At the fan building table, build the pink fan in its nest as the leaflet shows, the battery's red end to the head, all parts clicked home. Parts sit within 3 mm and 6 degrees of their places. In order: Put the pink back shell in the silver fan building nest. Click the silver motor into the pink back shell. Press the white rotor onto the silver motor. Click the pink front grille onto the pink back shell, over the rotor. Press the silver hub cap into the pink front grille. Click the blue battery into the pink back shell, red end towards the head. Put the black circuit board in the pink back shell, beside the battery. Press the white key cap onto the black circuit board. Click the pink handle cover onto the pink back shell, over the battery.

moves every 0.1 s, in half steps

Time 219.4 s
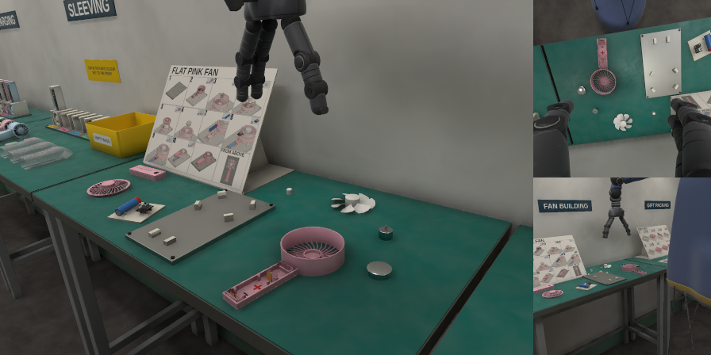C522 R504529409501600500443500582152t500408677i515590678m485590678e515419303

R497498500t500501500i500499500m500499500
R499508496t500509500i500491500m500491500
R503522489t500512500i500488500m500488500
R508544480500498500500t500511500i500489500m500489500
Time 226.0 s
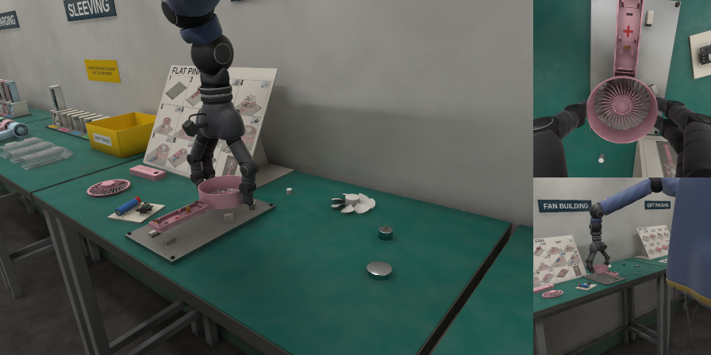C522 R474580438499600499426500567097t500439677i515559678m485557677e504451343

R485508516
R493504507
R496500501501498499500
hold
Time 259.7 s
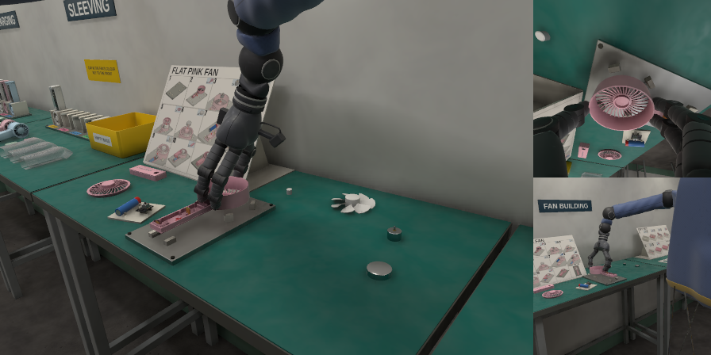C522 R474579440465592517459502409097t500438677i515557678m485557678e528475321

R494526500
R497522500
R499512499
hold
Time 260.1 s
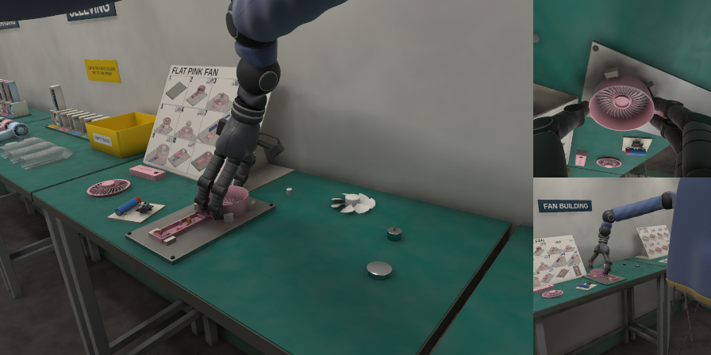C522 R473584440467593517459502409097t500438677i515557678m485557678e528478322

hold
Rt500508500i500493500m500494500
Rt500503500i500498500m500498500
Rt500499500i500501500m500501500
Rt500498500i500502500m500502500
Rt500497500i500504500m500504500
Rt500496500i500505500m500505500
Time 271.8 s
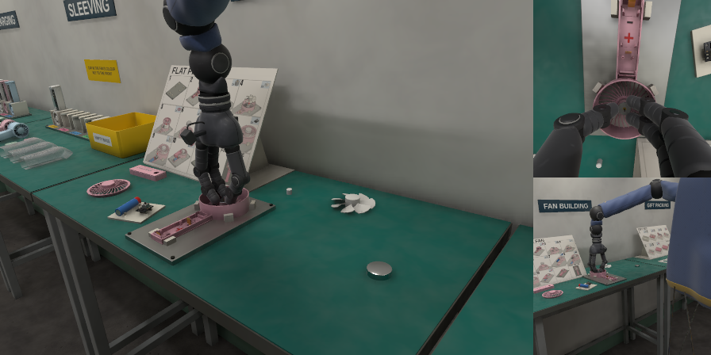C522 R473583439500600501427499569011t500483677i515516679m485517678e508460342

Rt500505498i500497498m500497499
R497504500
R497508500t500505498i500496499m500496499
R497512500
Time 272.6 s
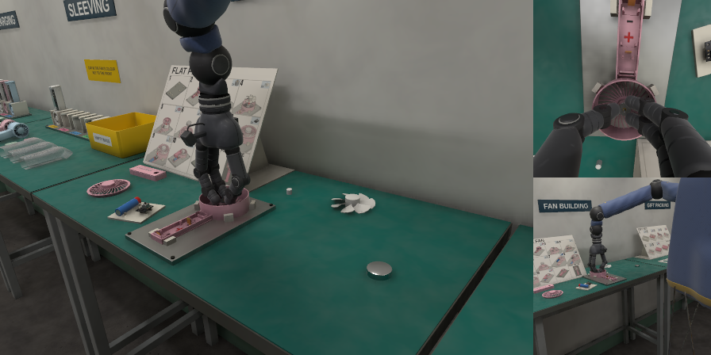C522 R473584439500600501427499569007t500485676i515514677m485516677e508461342

R499524499
hold
hold
R497510500
R497502500
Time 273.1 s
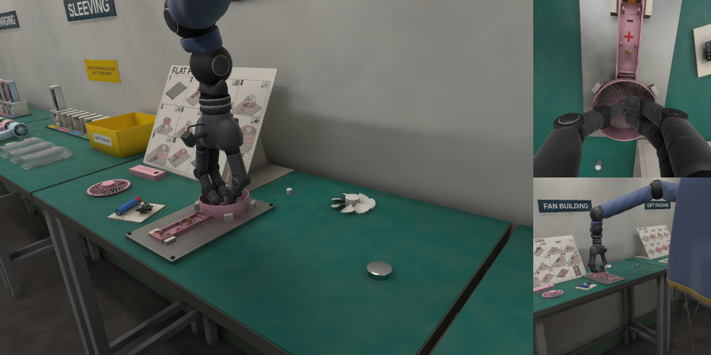C522 R473584439499600502427498569008t500485675i515514677m485516677e508462342

R497502500t500501500i500501500m500499500
R499502499t500495501i500506501m500504501
Rt500491501i500509501m500507501
Rt500490501i500509501m500507501
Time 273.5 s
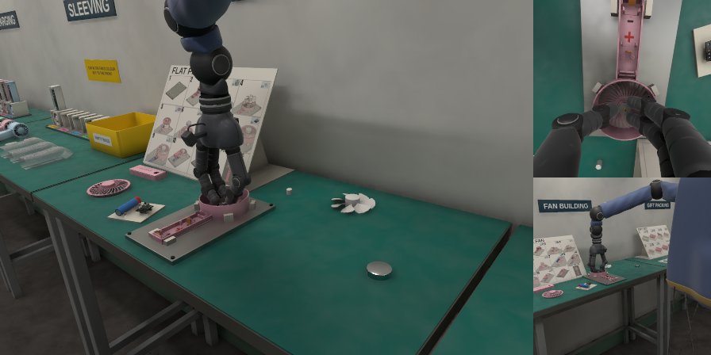C522 R473584439499600501427499569015t500481676i515518678m485519678e508461342

Ri500508500m500506500
Ri500503500
Rm500501500
R497494500i500499500
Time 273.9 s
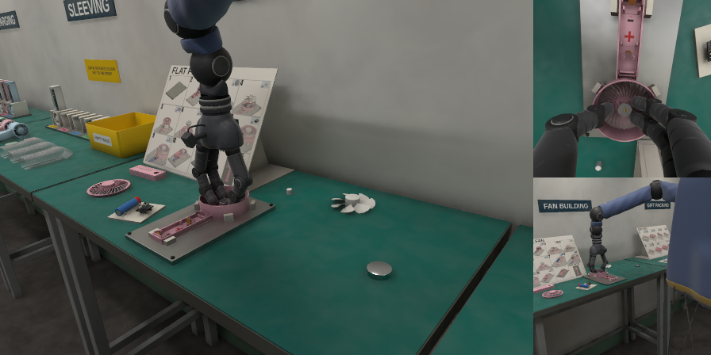C522 R473585439500600501427499569027t500475677i515524678m485524678e508462342

R497484500m500499500
R497474500e493482501
R497464500
R497460500
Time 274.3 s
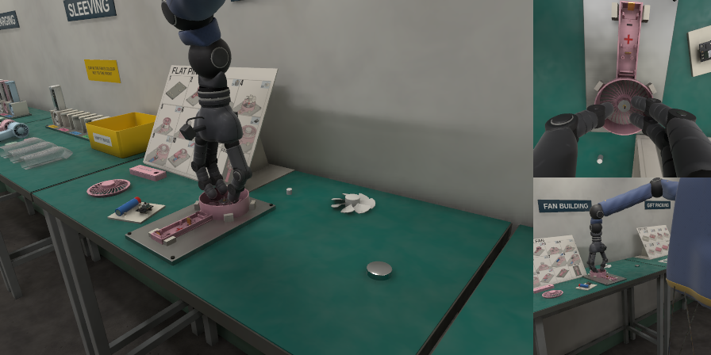C522 R473580439500600501427499569027t500475677i515524678m485524678e508458342

R497468500
R499476501
hold
hold
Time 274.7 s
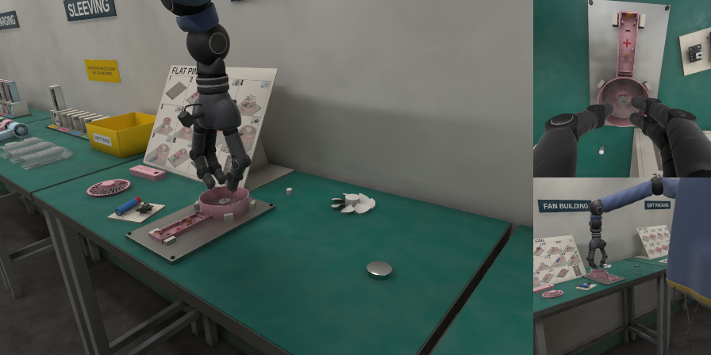C522 R473575440500600501427499569027t500475677i515524678m485524678e507455341

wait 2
Rm500501500
Rt500491503i500510503m500509503
Rt500473506i500530506m500530506
Rt500448503i500553503m500552503
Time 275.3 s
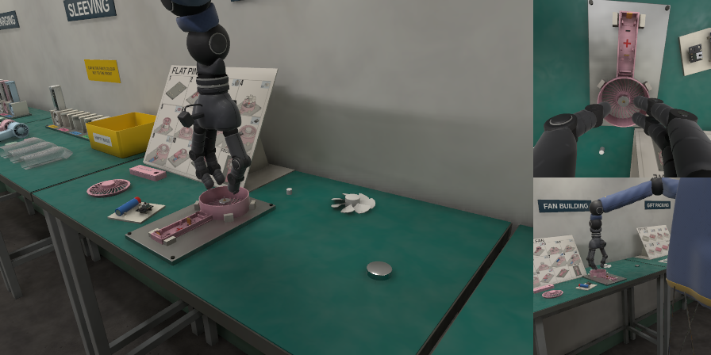C522 R473575440500600501427499569046t500465680i515533681m485533681e507455341

Rt500447498i500554497m500554497
Rt500458494i500538495m500538495
Rt500479495i500520495m500521495
hold
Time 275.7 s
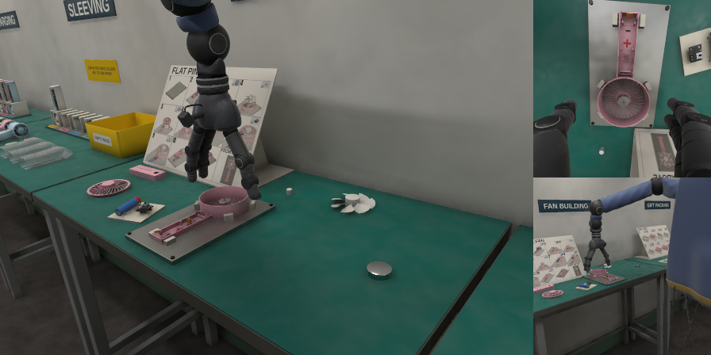C522 R473575440500600501427499569152t500410678i515587679m485587679e507455341

Rt500498499
R499496499t500504499i500497499m500497499
R500492500t500512500i500489500m500489500
R503488500i500489500m500489500
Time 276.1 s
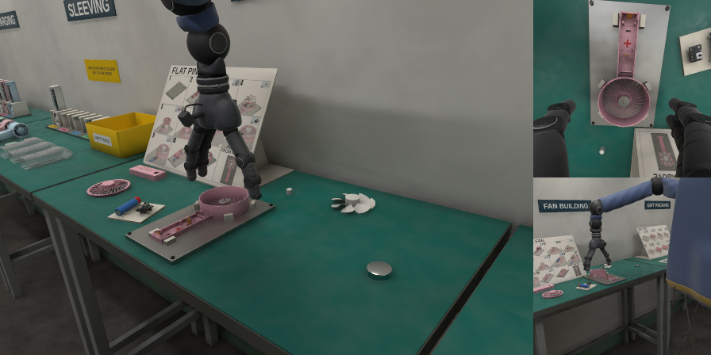C522 R473575439500600501427499569149t500413677i515585679m485585679e507455341

R510488499t500510500i500489500m500489500
R518488498t500508499i500490499m500490499
R528492500i500490499m500490499
R534494500t500505499i500489499m500490499
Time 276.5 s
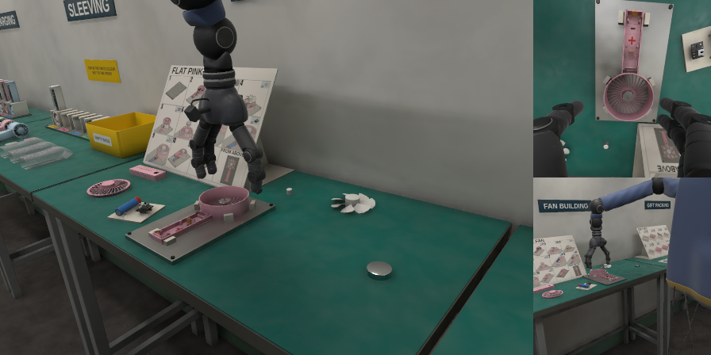C522 R478573439500600501427499569123t500426677i515570678m485571678e508454339

R537496500t500506500i500488500m500488500
R542498500t500507500i500487500m500487500
R545498500t500509500i500487500m500487500
R547498498t500509500i500487500m500488500
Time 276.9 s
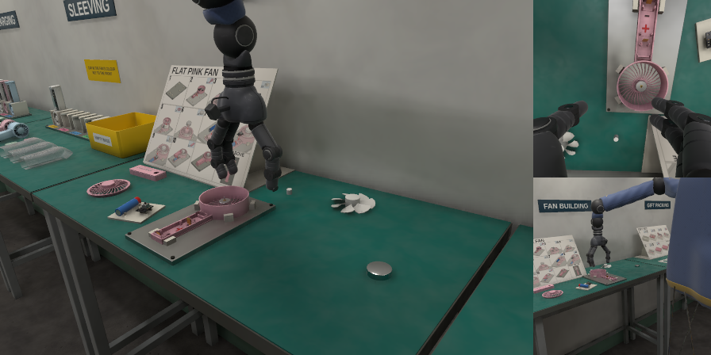C522 R485573439499600501427499569104t500432677i515558678m485558678e510454337

R547500498t500509500i500487496m500488497e503500497
R548502500499500499500t500509500i500488491m500488492
R547500501t500509500i500487483m500487486
R545500500t500510500i500489486m500487485
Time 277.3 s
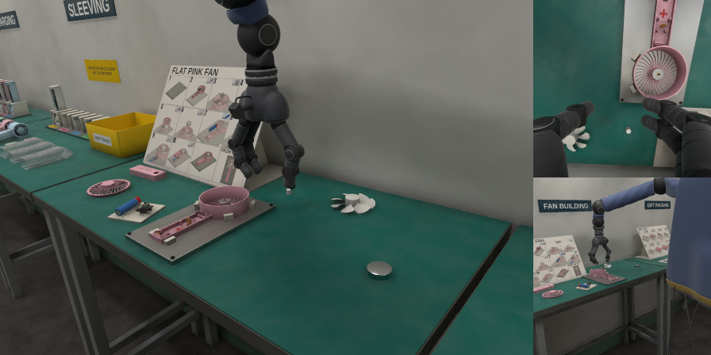C522 R496573439500600500427499569077t500443677i515541672m485543673e512454336

R545500500t500511496i500489492m500489490
R545500500t500512490i500495497m500491495
R548500500t500512485i500495499m500498499
R548502500t500512486i500496500m500496500
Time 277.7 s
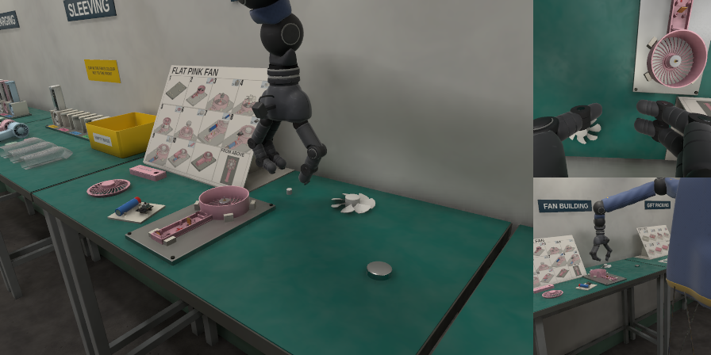C522 R507574439499600500427499569048t500459668i515530660m485529660e513455334

R548502500t500510491i500497500
R545502500t500508496
R545500500t500503501m500499500
R545500500t500499503i500495498m500495498
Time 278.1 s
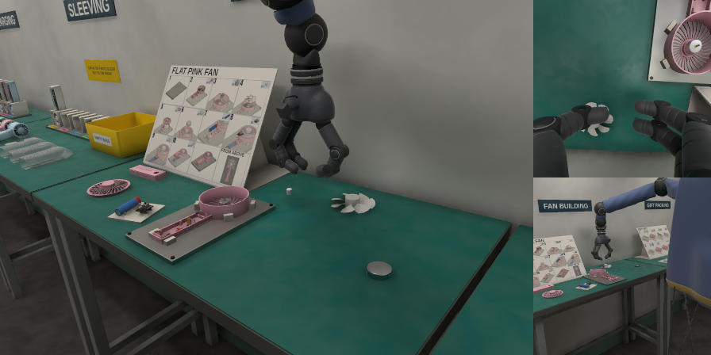C522 R518574439499600500427499569035t500470659i515527660m485527660e514457333

R545502500t500502500i500499500m500500499e497508509
R545502500
R544502501i500502501m500502501
R544504498
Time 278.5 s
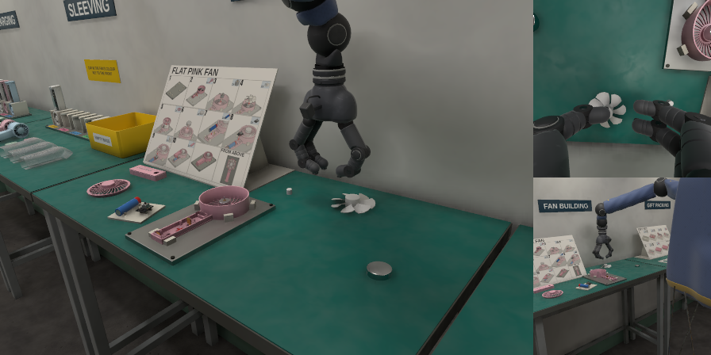C522 R528575439499600500427499569032t500471659i515525660m485526659e515458334

R540504500
R534504500
R527506501
R520508500
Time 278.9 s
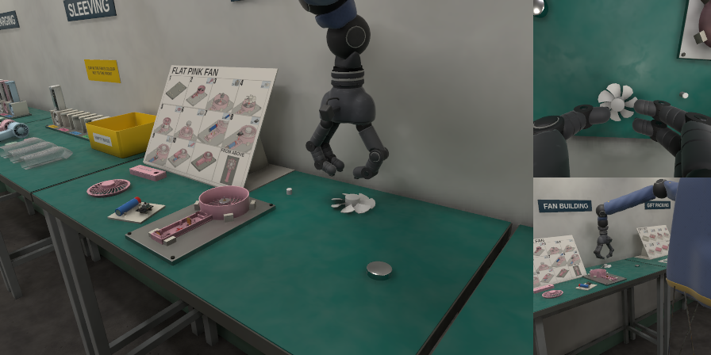C522 R536577438499600500427499569032t500472659i515526660m485527660e515460334

R511508500
R504508499
R500504500
R497502500
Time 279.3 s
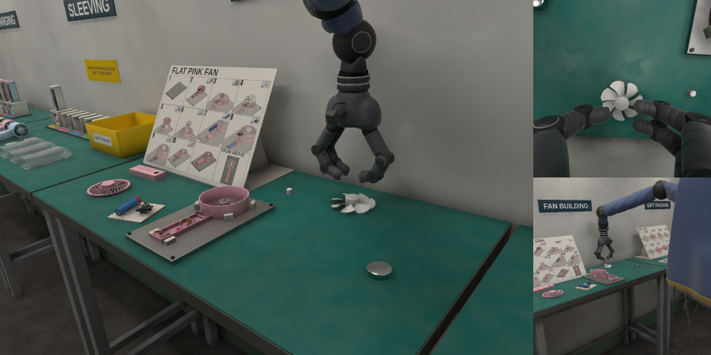C522 R538579438500600500427500569032t500472659i515526660m485527660e515461335

R497498500
hold
hold
hold
R497510500499500499500
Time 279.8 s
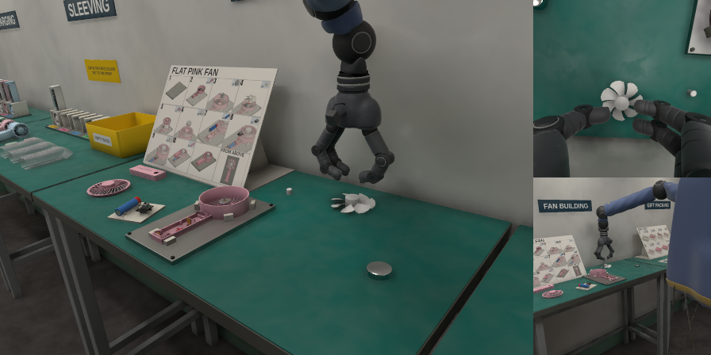C522 R538579438500600500427500569032t500472659i515526660m485527660e515461335

R499522501t500502499i500498499m500498499
R499534501t500503500i500498500m500498500
R501536501t500502499i500498499
R500534500t500503499i500497499m500498499
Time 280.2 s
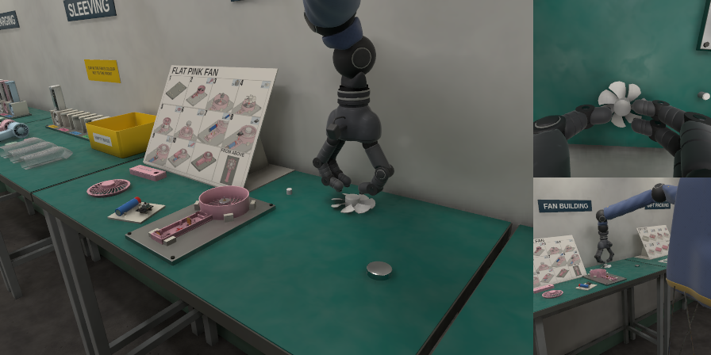C522 R539587439500600499427500569028t500474658i515524660m485525660e515466336

R499526499t500499500i500499500m500499500e496518510
R497512500t500501500i500498500m500498500e496510507
R497502500t500500501i500500501m500499500
Ri500501501m500500501
Rt500503500i500497500m500496500
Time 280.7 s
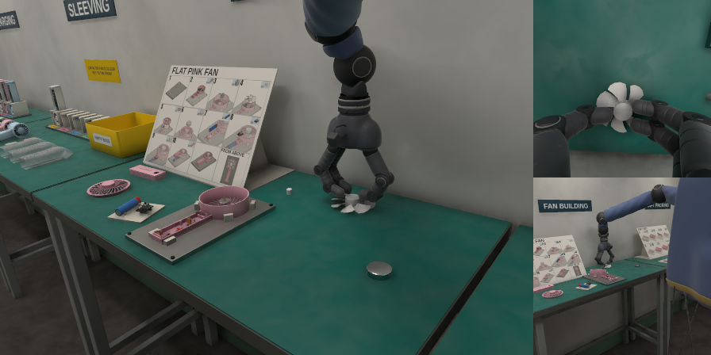C522 R539590439500600500427500569026t500475658i515523660m485523660e515467337

Rt500505500i500495500m500495500
Rm500495500
Rt500504500i500495500m500495500
Rt500499500i500499500m500499500
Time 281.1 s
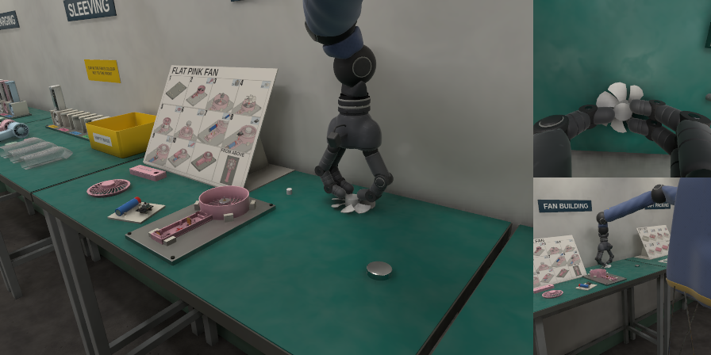C522 R539589439500600500427500569020t500478659i515520660m485520660e515467337

Rt500501498i500498498m500498498
Rt500503497i500497498m500497498
Rt500504497i500497498
Rt500506498i500496499m500496499
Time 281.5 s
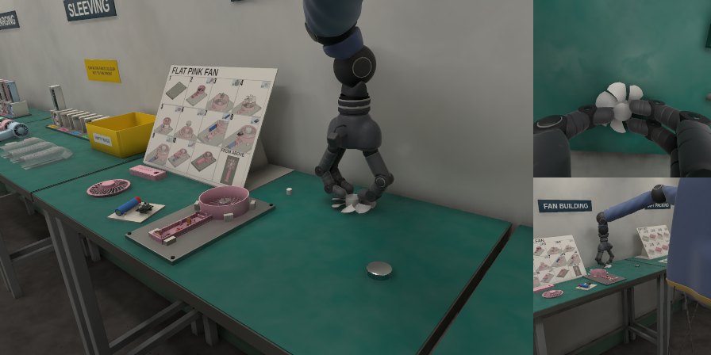C522 R539590439500600500427500569020t500477658i515519660m485519660e515468337

hold
Rt500505498
Ri500496498m500496498
hold
R494496500
R492486500
R483474500
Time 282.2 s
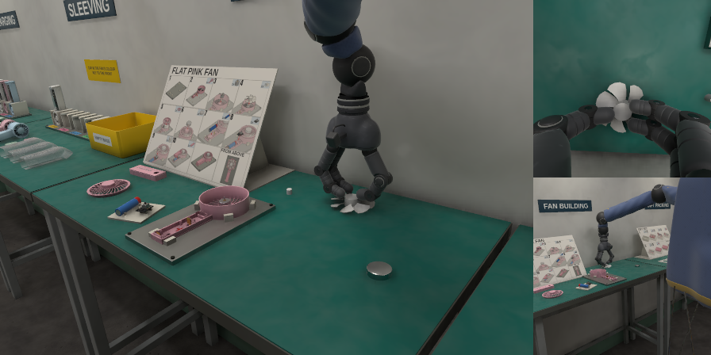C522 R539589439500600500427500569019t500478659i515519660m485519660e515467337

R458466500500504500500
R431468499500506500500
R409472501500510500500
R400476502500512500500
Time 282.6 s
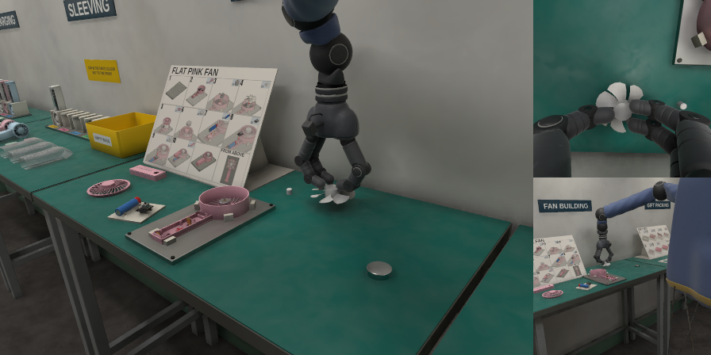C522 R526583439501600500430500572019t500478659i515519660m485519660e516462335

R394478502499514501500e486490514
R394482502499516501500e485492516
R391482502499516501500e485494516
R393482501499516501500
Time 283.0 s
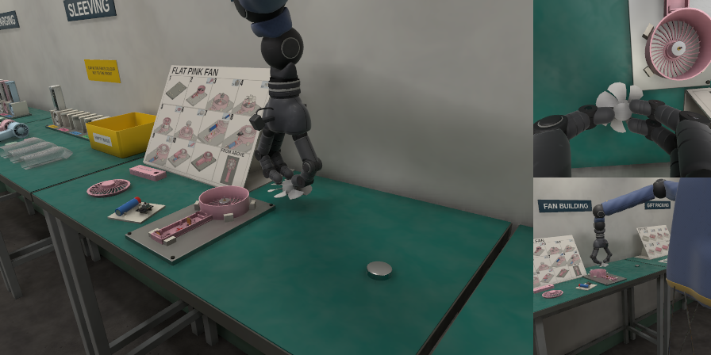C522 R504579439501600500439501579019t500478659i515519660m485519660e513459336

R391482502499514501500
R394486502499514501500e479502524
R398492501499512501500e466478529
R409496501499510501500e465476527
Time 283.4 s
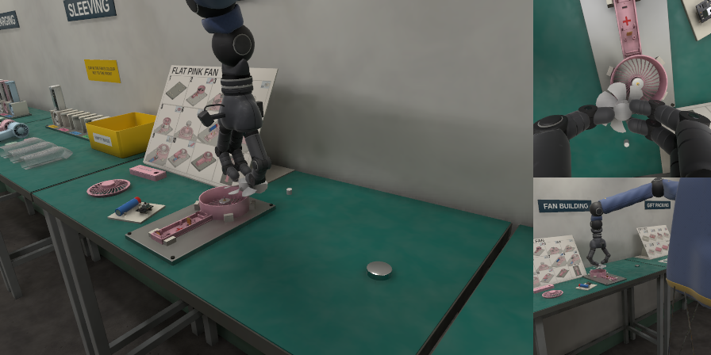C522 R485576440500600500446501584019t500478659i515519660m485519660e509457340

R434506502
R465516502
R483514500
R493508499
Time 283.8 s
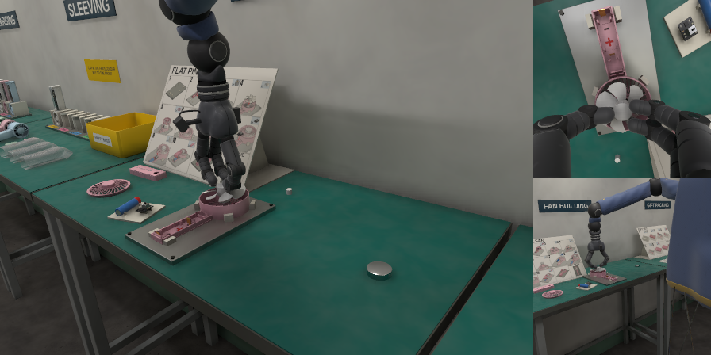C522 R473579440500600499449501586019t500478659i515519660m485519660e505457344

R496500499
hold
hold
hold
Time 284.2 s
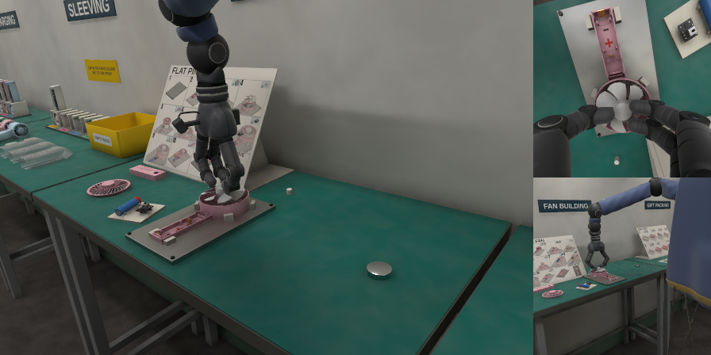C522 R473579440500600499449501586019t500478659i515519660m485519660e505457344

R499508501501502499500
R499516501
R497520500501500499500
R497518500
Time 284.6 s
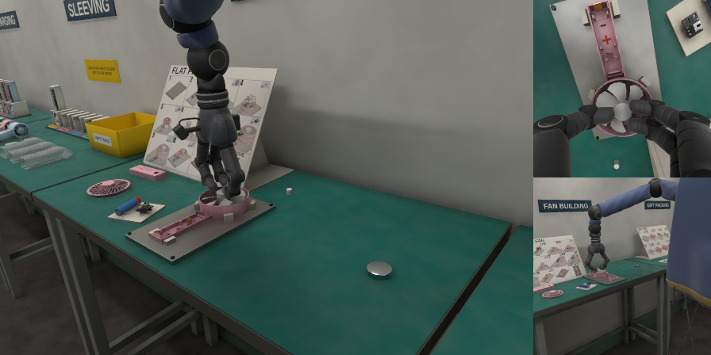C522 R473582440500600500450500586019t500478659i515519660m485519660e506459344

R497512500
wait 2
Rt500504498i500497498m500497498
Rt500501499i500499499m500499499
Rt500499500i500501500m500501500
Rt500497500i500502500m500502500
Rt500496500i500504500m500504500
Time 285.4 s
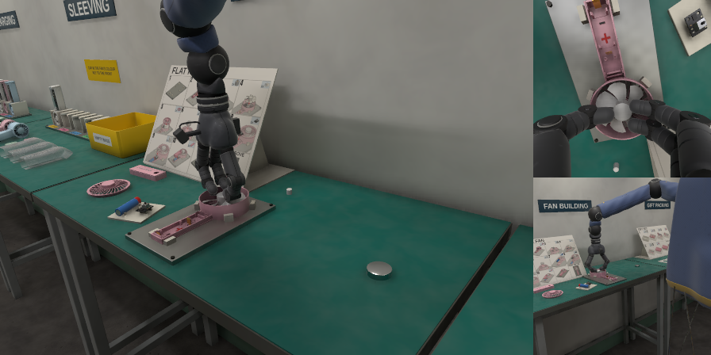C522 R473584440501600500449500586021t500477659i515520660m485520660e506460344

Rt500498500
hold
hold
hold
R499492499
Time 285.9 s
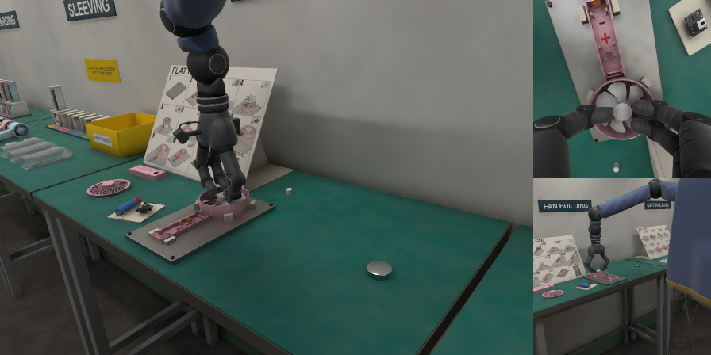C522 R473584440501600500449500586026t500475658i515523660m485523660e506460344

R499486499t500506500i500496500m500496500
R497486500t500507500i500495500m500495500
R496490501i500495500m500495500
Rt500504500i500495500m500495500
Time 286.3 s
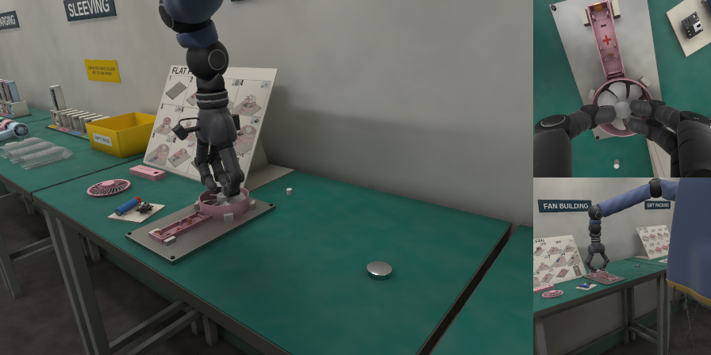C522 R473582440501600500449500586016t500481659i515519660m485519660e506459344

Ri500495500m500495500
Rt500502500i500495500m500495500
R497500500t500503500i500497500m500497500
R497506500t500503498i500497498m500497498
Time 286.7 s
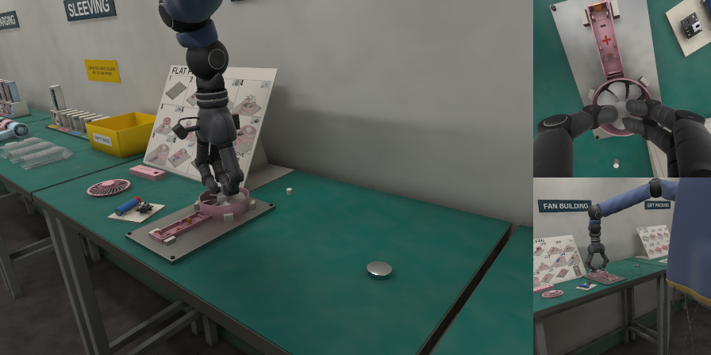C522 R473582440501600500449500586009t500483659i515514660m485514660e506459344

R499510499t500502500i500499500m500499500
R499510499t500502498i500497499m500497499
R499510499t500499501i500501501m500501501
R497512500t500500501i500501501
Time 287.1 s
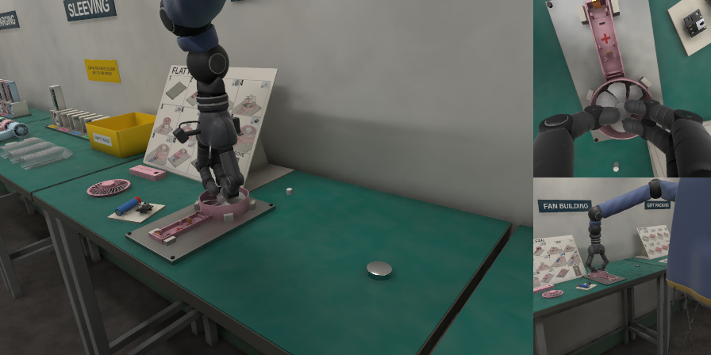C522 R473584440501600500449500586004t500486657i515512659m485512659e506460344

R497516500t500499502
R497520500e496508507
R497524500t500498503i500503502m500503502e499510504
Rt500498504i500504503m500504503e500516506
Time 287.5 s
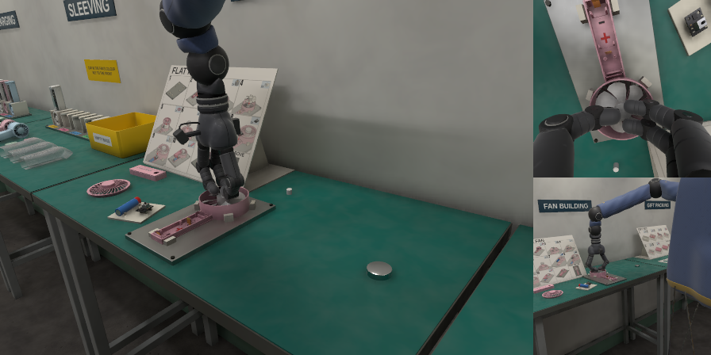C522 R473584440501600501450500586002t500487656i515511658m485511658e505460345

Rt500497505i500504504m500504504
Rt500498503i500502503m500502503
Rt500500501i500500501m500500501
R497518500t500501501
R499506499t500498502i500503502m500503502
R499492499t500497503i500503503
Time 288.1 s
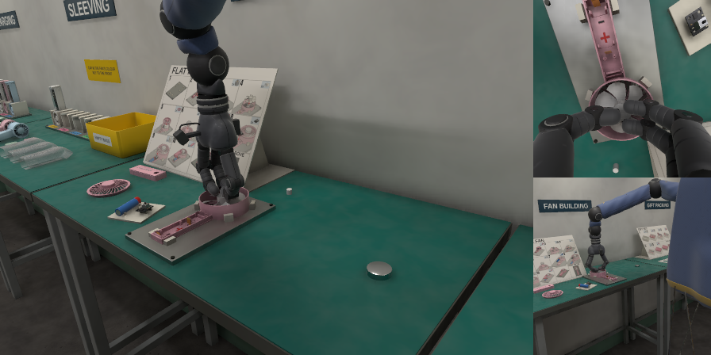C522 R473584441501600500449500586002t500487655i515511657m485511657e505460345

R497474500t500499502i500501502m500501502
R496456499t500502500i500498500m500498500
R497436497t500500501i500501501m500501501
R497426497m500501501
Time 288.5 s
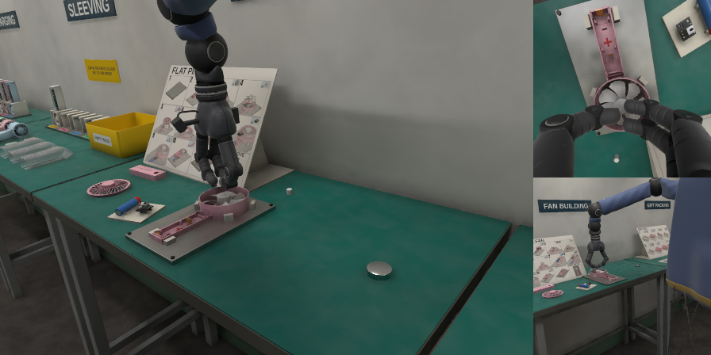C522 R473579440501600500449500586003t500487657i515512659m485512659e506455343

R497436500i500502501e489462494
R499458501
R499476501
R499486501
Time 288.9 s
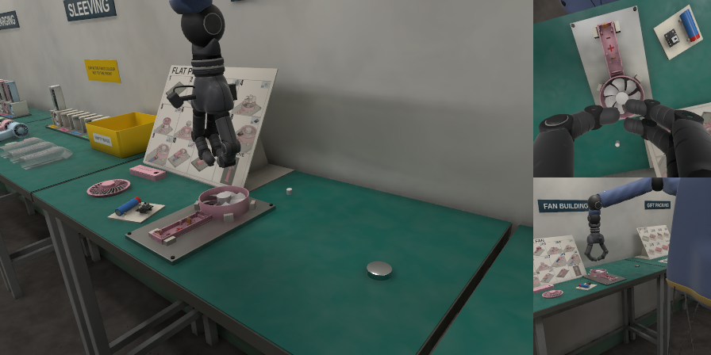C522 R472567440501600500449500586006t500485658i515513660m485513660e504449341

hold
R497496500
hold
hold
B500500501
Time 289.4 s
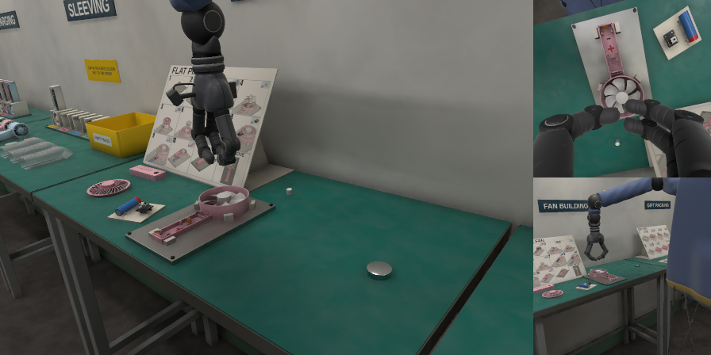C522 R473566440501600500449500586006t500485658i515513660m485513660e504448341

B500504509
B500510524
B500516540
B499522554
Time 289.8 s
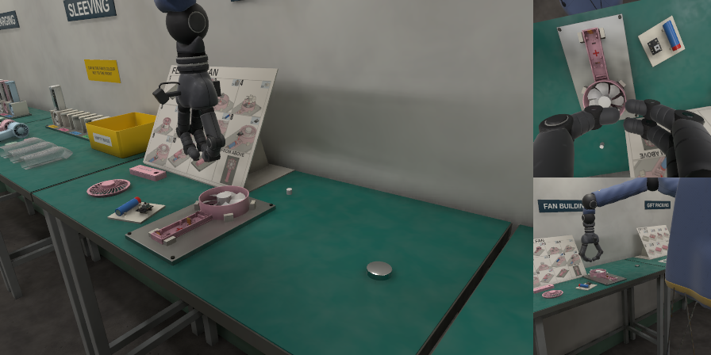C522 R461566450500600501444500583006t500485658i515513660m485513660e498449353

B499526564
B499528569
B499528569
B499526564
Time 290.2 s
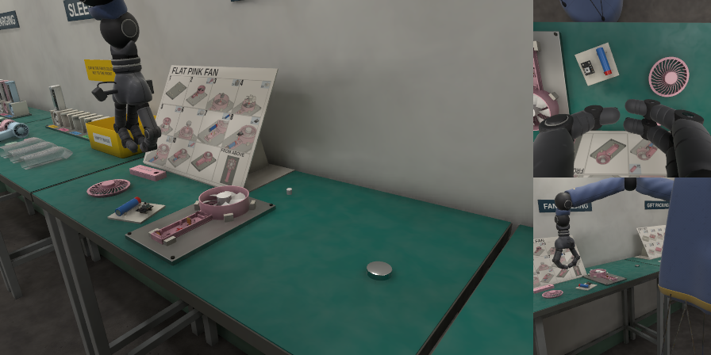C522 R419566475501600500429500570006t500485658i515513660m485513660e475448387

B499522555
B499516541
B500510524
hold
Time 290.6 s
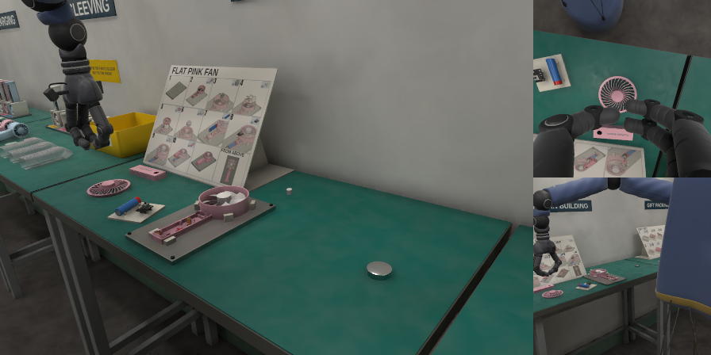C522 R392566486501600500421501562006t500485658i515513660m485513660e457448406

hold
hold
hold
hold
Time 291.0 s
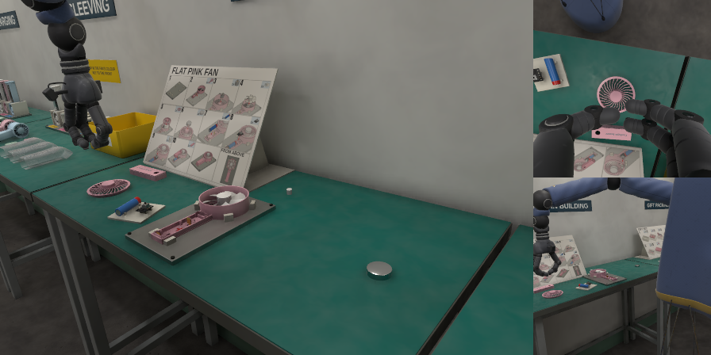C522 R391566486501600500421500561006t500485658i515513660m485513660e457448406

R501516499500502500500t500497500i500503500m500503500
R508536494500506500500t500488501i500512500m500512500
R514560491500512500500t500486501i500514500m500515500
R515570490500516500500t500489500m500512500
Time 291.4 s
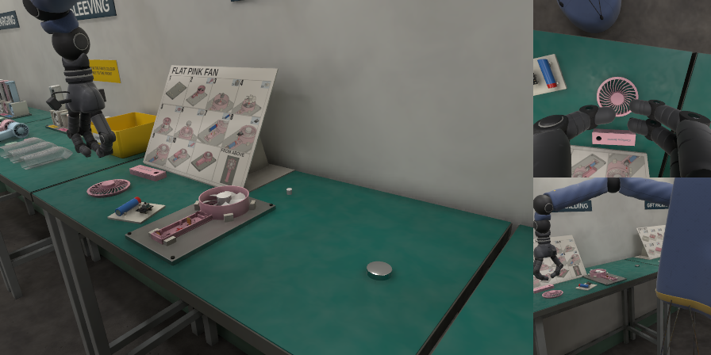C522 R392573486500600500424500564024t500476659i515522660m485522660e459454407

R514560491500512500500
R507540493500506500500e510528504
R503520494500504500500e503514503
R499510496
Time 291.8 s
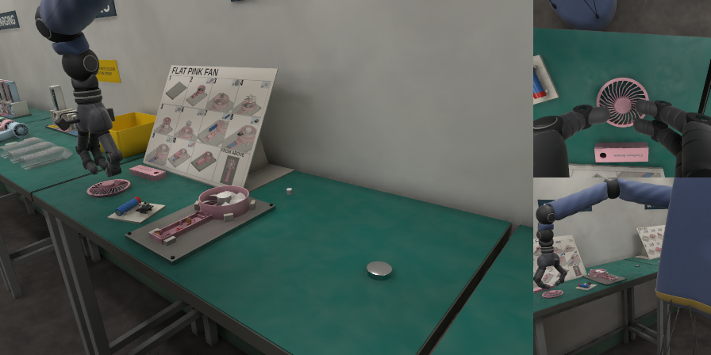C522 R395583484500600500428500569035t500471659i515528660m485528660e462460408

R499504499
hold
hold
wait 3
R496496499
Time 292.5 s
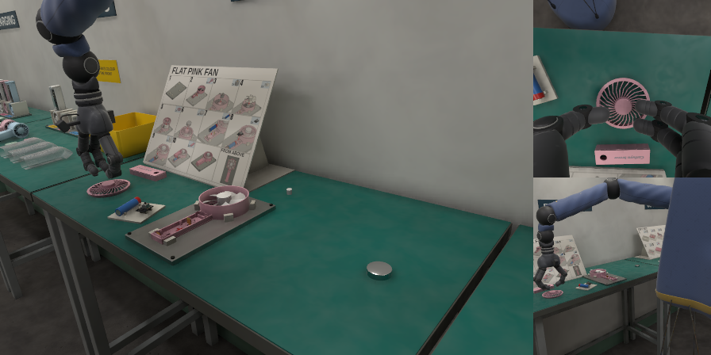C522 R395584484500600500428500569035t500471659i515528660m485528660e462460408

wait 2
R497498500
hold
R497500500t500502500
R499512501t500503499i500498499m500498499
